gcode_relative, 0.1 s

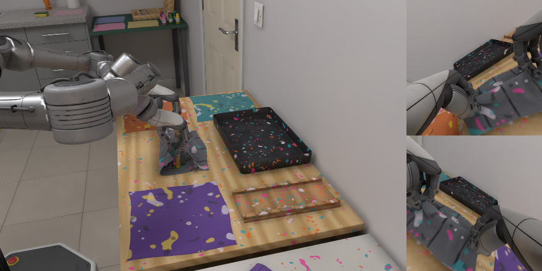R 619 -82 871, 4 9 -100, 100 0 4, 0, tips 18 45 133, 24 60 134, 7 58 134, -11 56 131. L 626 73 872, 3 -9 -100, -100 0 -3, 0, tips 18 -45 134, 25 -60 136, 7 -57 135, -11 -53 131. Base. Camera 524 -1008 1427, 17 85 -49, 97 -22 -4

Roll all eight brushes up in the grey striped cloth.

T1 G91 G1 X4.4 Y0.3 Z-0.2 A0.0 B0.3 C0.0 S0.0
T2 G91 G1 X2.2 Y0.2 Z-0.1 A-0.1 B0.5 C0.0 S0.4
